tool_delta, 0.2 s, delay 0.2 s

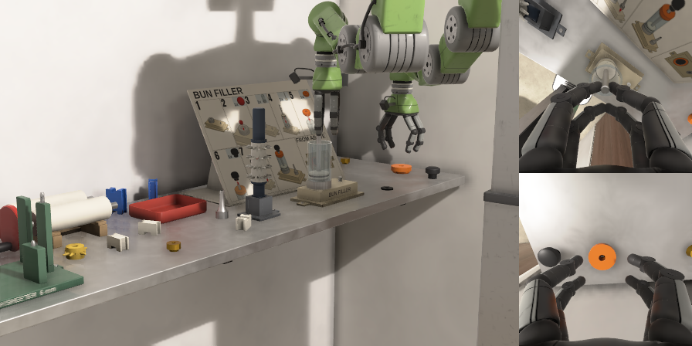R 396 390 2248, 0 100 0, -71 0 70, 63, tips 18 -40 146, 18 40 146, -18 39 146, -18 -40 147. L 160 290 1905, 0 100 -1, 16 1 99, 6, tips 18 10 146, 18 -12 146, -18 -5 145, -18 5 145. Base. Camera 466, 0 20 98, 100 0 0

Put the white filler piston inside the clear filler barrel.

R500500500500500500501t500500500i500500500m500500500r500500500 L499500502500500500494t500483491i500524488m500521488r500479488 B500500500
